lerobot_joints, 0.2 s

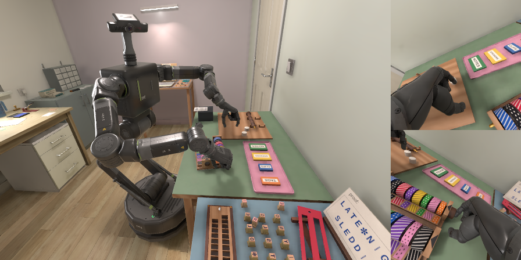R joints 55 46 -55 86 74 -55 8, 559 -206 42, -11 24 -96, 91 42 0, 18, tips 15 24 124, 15 70 125, 7 43 74, -10 40 66, -21 39 59. L joints 89 34 -98 105 44 -74 106, 545 99 94, 8 -21 -97, -93 -37 0, 35, tips 14 -12 124, 15 -81 126, 6 -43 74, -10 -40 66, -22 -39 59. Torso joints 263. Base. Camera 699 -814 547, -34 82 -46, 93 35 -6
{"right_j1.pos": 55.1, "right_j2.pos": 46.4, "right_j3.pos": -54.9, "right_j4.pos": 86.3, "right_j5.pos": 74.1, "right_j6.pos": -54.5, "right_j7.pos": 8.5, "right_grip.pos": 19, "right_thumb_x.pos": 14.5, "right_thumb_y.pos": 23.8, "right_thumb_z.pos": 123.9, "right_index_x.pos": 15.0, "right_index_y.pos": 69.9, "right_index_z.pos": 125.3, "right_middle_x.pos": 6.7, "right_middle_y.pos": 43.3, "right_middle_z.pos": 74.3, "right_ring_x.pos": -9.8, "right_ring_y.pos": 40.1, "right_ring_z.pos": 66.2, "right_little_x.pos": -21.4, "right_little_y.pos": 39.4, "right_little_z.pos": 59.2, "left_j1.pos": 88.6, "left_j2.pos": 34.5, "left_j3.pos": -97.7, "left_j4.pos": 104.7, "left_j5.pos": 43.8, "left_j6.pos": -74.0, "left_j7.pos": 106.1, "left_grip.pos": 36, "left_thumb_x.pos": 14.3, "left_thumb_y.pos": -12.4, "left_thumb_z.pos": 124.5, "left_index_x.pos": 14.8, "left_index_y.pos": -81.0, "left_index_z.pos": 125.8, "left_middle_x.pos": 6.3, "left_middle_y.pos": -43.3, "left_middle_z.pos": 74.0, "left_ring_x.pos": -10.2, "left_ring_y.pos": -40.5, "left_ring_z.pos": 66.0, "left_little_x.pos": -21.6, "left_little_y.pos": -39.1, "left_little_z.pos": 59.1, "t1.pos": 262.7, "forward.pos": 0.0, "left.pos": 0.0, "turn_left.pos": 0.0}

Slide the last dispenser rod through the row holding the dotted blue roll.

{"right_j1.pos": 55.1, "right_j2.pos": 46.4, "right_j3.pos": -54.9, "right_j4.pos": 86.3, "right_j5.pos": 74.2, "right_j6.pos": -54.6, "right_j7.pos": 8.4, "right_grip.pos": 19, "right_thumb_x.pos": 14.6, "right_thumb_y.pos": 23.6, "right_thumb_z.pos": 124.0, "right_index_x.pos": 15.7, "right_index_y.pos": 70.2, "right_index_z.pos": 125.3, "right_middle_x.pos": 6.6, "right_middle_y.pos": 43.4, "right_middle_z.pos": 74.5, "right_ring_x.pos": -9.8, "right_ring_y.pos": 40.2, "right_ring_z.pos": 65.4, "right_little_x.pos": -21.4, "right_little_y.pos": 39.3, "right_little_z.pos": 59.0, "left_j1.pos": 89.4, "left_j2.pos": 41.9, "left_j3.pos": -98.1, "left_j4.pos": 102.6, "left_j5.pos": 46.3, "left_j6.pos": -66.1, "left_j7.pos": 97.7, "left_grip.pos": 36, "left_thumb_x.pos": 14.4, "left_thumb_y.pos": -12.5, "left_thumb_z.pos": 124.5, "left_index_x.pos": 14.8, "left_index_y.pos": -80.6, "left_index_z.pos": 125.7, "left_middle_x.pos": 6.3, "left_middle_y.pos": -43.4, "left_middle_z.pos": 73.7, "left_ring_x.pos": -10.3, "left_ring_y.pos": -40.5, "left_ring_z.pos": 66.1, "left_little_x.pos": -20.6, "left_little_y.pos": -38.7, "left_little_z.pos": 58.6, "t1.pos": 262.5, "forward.pos": 0.1, "left.pos": -0.2, "turn_left.pos": 0.0}
